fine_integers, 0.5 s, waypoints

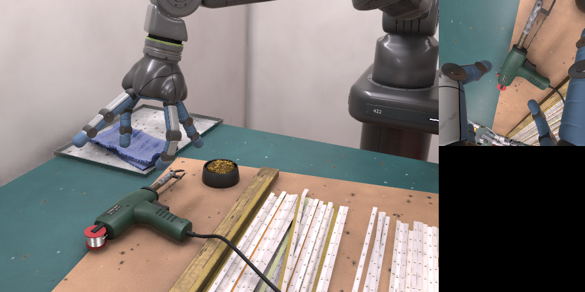R 675 -297 117, 27 -12 -96, 38 92 -1, 88, tips 0 -52 147, 114 0 130, 0 52 147, -115 0 129. Camera 1301 165 472, -81 -42 -41, -46 89 -1
67468,-29653,11734,5490,27969,-1011,8767,0,-5193,14691,11403,-8,12977,39,5175,14697,-11463,5,12905

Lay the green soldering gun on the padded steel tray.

69185,-29987,10066,5187,27960,-1001,7828,0,-4893,14641,11457,-9,12950,39,4775,14647,-11359,5,13009
